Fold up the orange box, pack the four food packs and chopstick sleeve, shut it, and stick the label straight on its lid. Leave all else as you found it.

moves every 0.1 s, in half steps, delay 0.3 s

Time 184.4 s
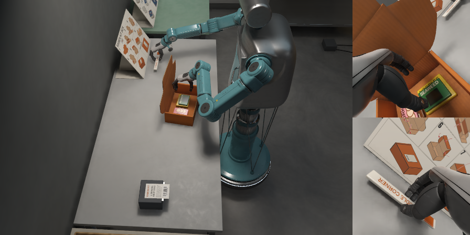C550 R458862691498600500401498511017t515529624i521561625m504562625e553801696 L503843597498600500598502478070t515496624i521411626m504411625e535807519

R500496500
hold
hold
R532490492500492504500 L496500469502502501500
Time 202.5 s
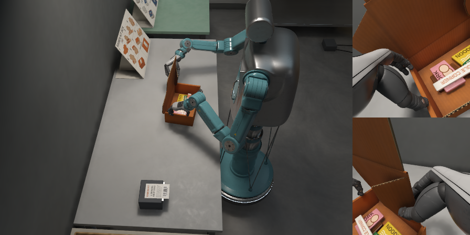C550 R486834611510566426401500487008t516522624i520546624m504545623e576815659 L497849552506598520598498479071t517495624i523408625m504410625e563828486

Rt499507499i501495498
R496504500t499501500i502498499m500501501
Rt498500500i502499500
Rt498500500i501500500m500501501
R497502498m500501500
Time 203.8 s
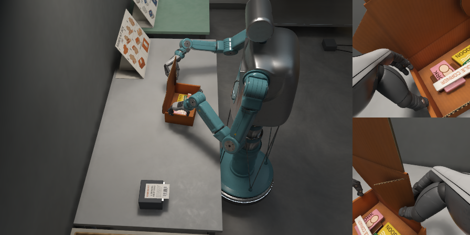C550 R486834611510567426401500487010t514521625i521546624m504545625e575815659 L497849552506598520598498479071t517495624i523408625m504410625e562828486

Rt500501500
Rt500499500m500499500
Ri500501500m500501500
R498502499t500499500i500502501m500502500
Rt500499500i500503501m500503500
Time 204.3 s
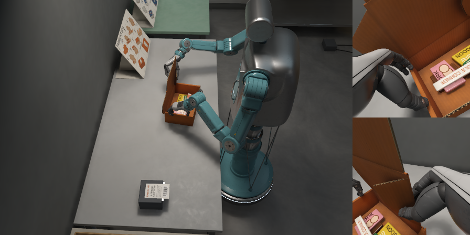C550 R486834611510567426401500487011t514520625i521546624m504546625e575815659 L497849552506598520598498479071t517495624i523408625m504410625e563828486

Rt500498499i500505501m500504500
Rt501496499i500517501m500514500
Rt502493499i501531498m500522501
Rt502488499i501538496m500524500
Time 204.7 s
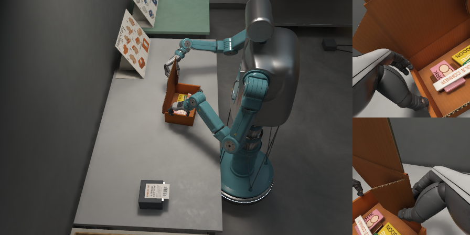C550 R486834611510567426401500487016t514517625i521547624m504548625e575815659 L497849552506598520598498479071t517495624i523408625m504410625e563828486

R496502500t502483499i500525499m500522500
Rt502479498i499515501m500519500
Rt502482498i499506502m500515500
Rt502488498i500503501
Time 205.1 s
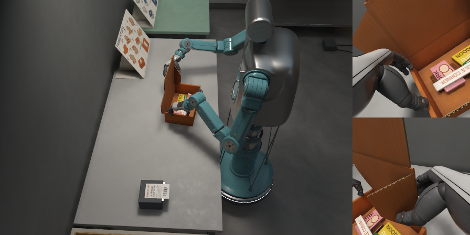C550 R486834610510567426401500487049t515508624i522575624m504569625e575815659 L497849552506598520598498479071t517495624i523408625m504410625e562828486

Rt501496500
R498500503t499506502
R500496507t498509503
R506488520t498510502 L505526496497500493500
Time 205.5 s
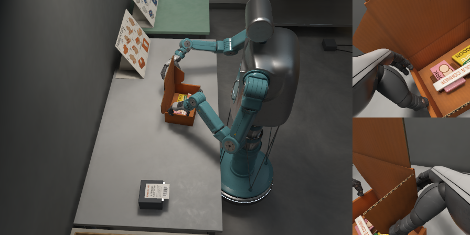C550 R486834610510567426401500487089t517486622i521590625m504589625e575815659 L497849552506598520598498479071t517495624i523408625m504410625e563828486

R511478538t499507502 L501508498499500497500
R518470550t500503500 L498488484498500499500
R523466556502500501500t500501500 L496468459498500499500
R532470554509504501500t500501500 L489456429506502499500t499502500m500499500
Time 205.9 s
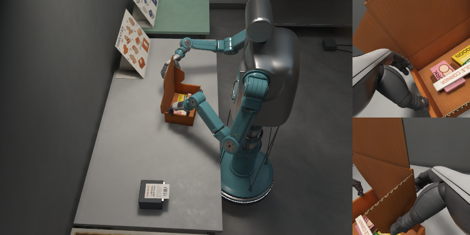C550 R486833611510567426401500487085t515490624i521590625m504590625e576815660 L497849552506598520598498479071t517495624i523408625m504410625e563828486

R543480552519512500500t500502500 L483460405511508498500
R549492541527516499500t500504500 L469466401521510497500
R553502529531518501500t500504500 L453468407529508495500
R548514517532518499500t500504500 L432468428535502494500
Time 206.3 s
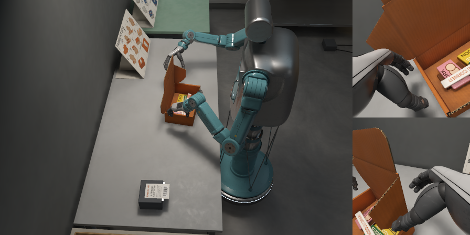C550 R491826624508569428401499488080t515495625i521590625m504590625e581812668 L496843545507597521598498478070t515496624i522410625m504410625e562826480

R545520508532518499500t500504500 L416466453536494492500
R539532492532518499500 L405474481537490491500
R536546473534518498500 L400484504537492491500
R531558456533518497500 L400500526533494493500
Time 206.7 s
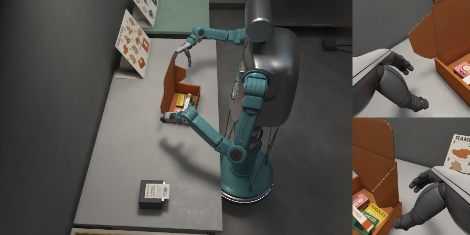C550 R502827631500582443400501501075t515500625i521590625m504590625e593809675 L487836527511591539596500473072t515497624i522410625m504410625e562818465

R528564446533518497500 L404512545528496494500
R517560444524514499500 L418518554522498495500
R504550450514508500500 L432518549519500496500
R497542465 L456514536513500499500
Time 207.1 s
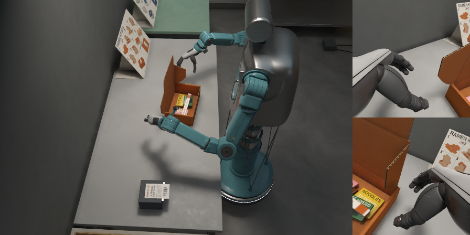C550 R509836627495593465401500515072t515503625i521590625m504590625e598813672 L466831527514577562598500478072t515497624i522410625m504410625e549817471

R498536482
R502528494501500498500
R507522500503500492500 L502502501
R509530501503500488500t499501500
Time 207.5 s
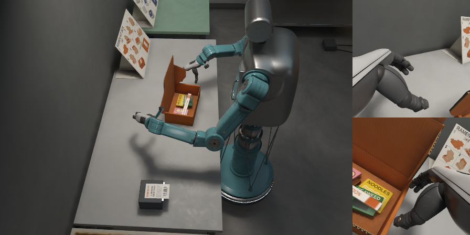C550 R511847617493597477402498522072t515503625i521590625m504590625e597820662 L452834536517567572598499478072t515497624i522410625m504410625e537815483

R511534502506500487500
R513536501506500487500
Ri499499501
Rt497498499
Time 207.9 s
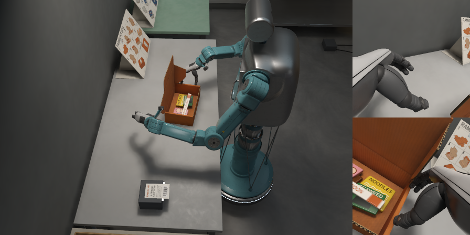C550 R511849617496597477402501522071t517504625i521590625m504590625e596821661 L452834537516567573598500478072t515497624i522410625m504410625e537815483

Rt496497499i498498501
R509536501500498488500i498497501
Rt496496500
Rt496497500i498496501
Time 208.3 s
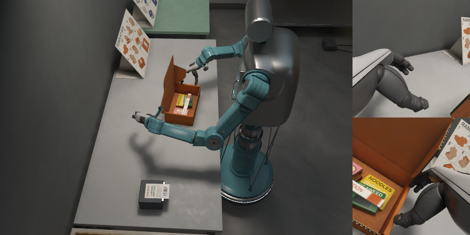C550 R511849617497598479402501522071t517505625i522592625m504590625e596821661 L452834537516567573598500479072t515497624i522410625m504410625e537815483

Rt500499500
Rt502501500i497495501
L494502501
Ri497494501
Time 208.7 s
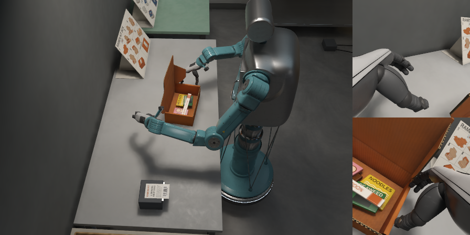C550 R512849617495598479402500521075t513502624i522592625m504590625e597821661 L452834537516567573598500478072t515497624i522410625m504410625e537815483

Rt503502501
hold
Ri497493501
Rt504502500
Ri497492501 L498504506
Rt502504501i499494501m500499500 L508506529
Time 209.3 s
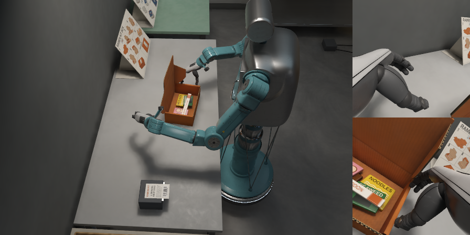C550 R512849617495598479402499521074t513502624i521592625m504590625e597821661 L452834537516567573598500479072t515497624i522410625m504410625e537815483

Rt502509501i499492501m500497500 L517510551
Rt502510501 L524510563500504500500
Rt502507500 L531510556500506500500
Rt502503500i499493501 L543508533501510498500
Rt502499500i499495501m500501500 L555508511500512500500e533518493
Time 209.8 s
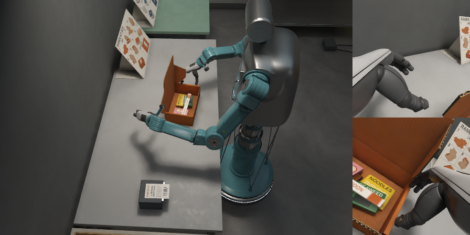C550 R512849617495598479402499521071t514505625i522592625m504589625e597821661 L454835542516567572598500478072t515497624i522410625m504410625e538817485

Rt501497500i499496500 L558508506500516500500e534516488
Rt501496500m500502500 L557510515500518500500
L554508528499520497500t501502500
Rt501497500i498497501 L548506540501520498500t502503500
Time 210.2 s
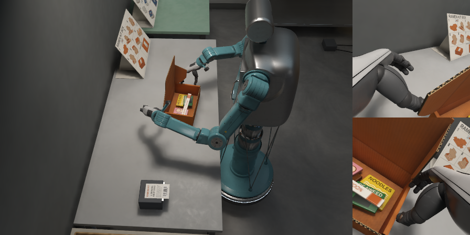C550 R511849617495598479402499521064t514510625i522592625m504587625e597821661 L463836550520567571596500472071t515496624i522410625m504410625e543820486

Rt502497500 L536500554501522498500t502505500
Rm500501500 L522494562501522498500t503505500
L506490561500520500500t504505500
L496490554500516500500
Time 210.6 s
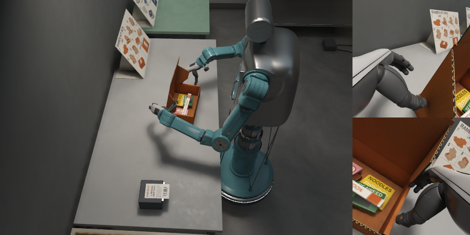C550 R511849617495598479402500521068t513508625i523592624m504589625e597821661 L475838554530567568592500460068t513493625i522410625m504410625e547822486

L494494534500510500500t505501500
Ri499497501
Rt502498500 L498500503t504498500
Lt504497500
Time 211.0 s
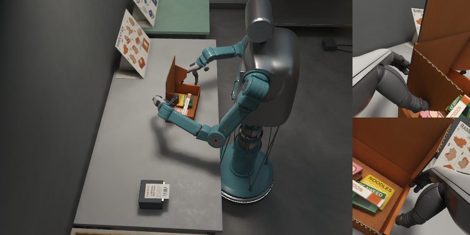C550 R512849617495598479402500521070t513507625i522592625m504590625e597821661 L478836564539567563585500448074t513499624i522410625m504410625e542821492

hold
Lt503497500
Lt501498500i500503500m500503500
L496502502t500498500i500508500m500508500
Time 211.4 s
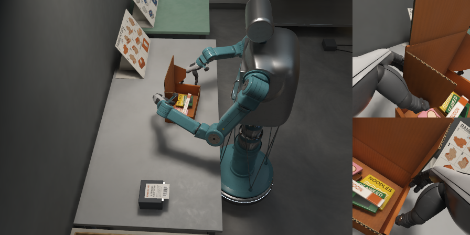C550 R512849617495598479402500521070t513506625i523593625m504590625e597821661 L478835567541567562583500445075t515500624i522410625m504410625e541820493

Li500512500m500512500
Lt500498501i500512500m500512500
L496502502i500512500m500512500
Li500512500m500512500
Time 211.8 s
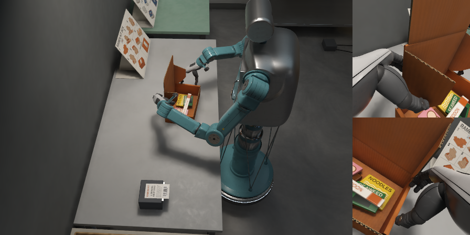C550 R512849617495598479402500521070t514506625i523593625m504590625e597821661 L478835567541567562584500445070t515498624i521413625m504413625e541820493

Lt500499500i500512500m500512500
Li500512500m500512500
Lt501494500i499501499m500499499
Lt501492501i499499499
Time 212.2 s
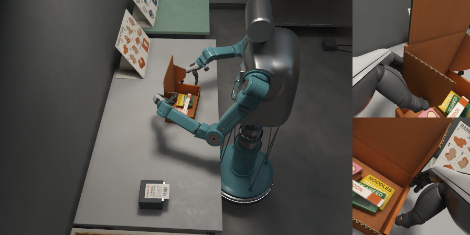C550 R512849617495598479402500521070t514506625i523593625m504590625e597821661 L478835567541567562584500445055t515499624i521429626m504428625e541820493

Lt501488500i500502498m500499499
Li500504499m500503500
hold
Lt500492500i500505500m500504500
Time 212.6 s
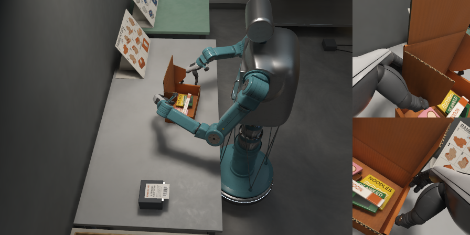C550 R512849617495598479402500521071t514506625i523593625m504590625e597821661 L478835567541567562584500445046t515497624i521437625m504435625e541820493

Lt500491500i500507499m500504500
L496502502t500490500i500508499m500504500
Lt500489499i499509498m500505500
L496502502t501488498i499510497m500505499
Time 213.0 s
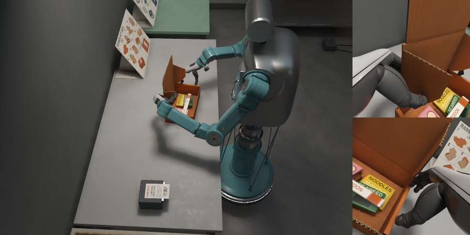C550 R512849617495598479402500521071t514506625i523593625m504590625e597821661 L478835567540567562584500445038t515490624i521438625m504437624e541820493

L496502502t501487498i499511497m500506499
L496500502t501487498i500512497m500505499
L496500502t500488498i500512496m500504499
Lt500489498i499513496m500505499
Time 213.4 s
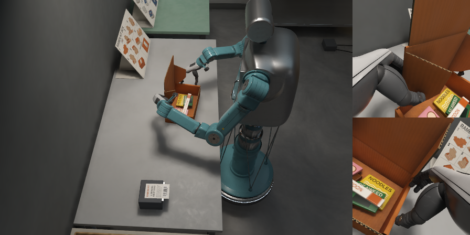C550 R512849617495598479402500521071t514506625i523593625m504590625e597821661 L478835568540567562584500445025t515483624i521443625m504443624e541820493

Lt500489498i499514495m500505499
L497500501t500489498i499514495m500504499
Lt501488498i499514495m500504500
L496500502t501487497i497514495m500504500
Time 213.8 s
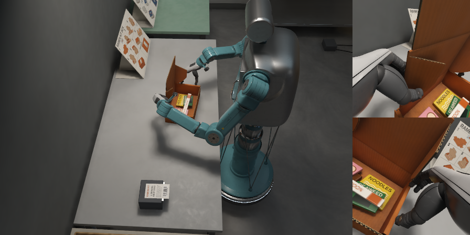C550 R512849617495598479402500521071t514506625i523593625m504590625e597821661 L478835568540567562584500445011t516475623i521449624m504449623e540820493

L496498502t501484496i496514494m500505499
Lt501482496m501506499
L498500503t500486497i497510495m501503500
Lt500490498i498507497m500501501
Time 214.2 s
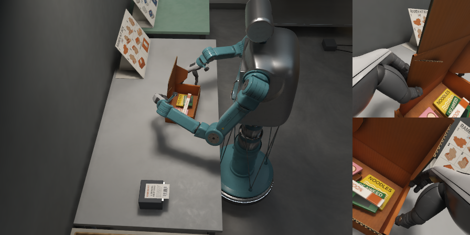C550 R512849617495598479402500521071t514505625i523592625m504590625e597821661 L478835568540567562584500446005t516473623i523453624m504453623e540820494

L498502503t500493499i500506498
L497502505t501495499i501505498m500501500
Lt501496500i500504499m500500501
Lt501496499i500502499m500499500
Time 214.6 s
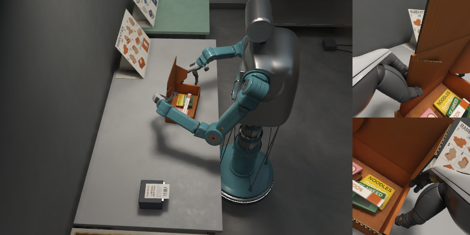C550 R512849617495598479402500521071t514506625i523593625m504590625e597821661 L477835569540567562584500446004t515473624i519453624m505456624e540820494

L500502504t501496499
Lt501497499i500502499m500499500
Li500502500
L498502503
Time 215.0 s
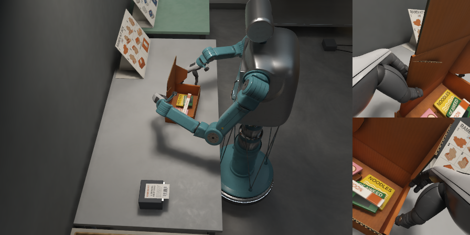C550 R512849617495598479402500521071t514506625i523593625m504590625e597821661 L477835569540567562584500445005t515475625i521453624m504456625e540820494

Lt501498500
L498502503
hold
Lm500499501
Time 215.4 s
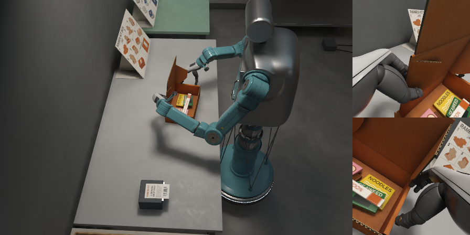C550 R512849617495598479402500521071t514506625i523593625m504590625e597821661 L477835569540567562584500445006t515475624i522453624m504455624e540820494

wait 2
Lt500498500i499500500
Lt500499500i500499500m500501499
L496500502t500501500m500499499
Lt500501500i501498501m500498500
Lt501502499i500497501m500497500
L499502502t501502499i500495501m500497500
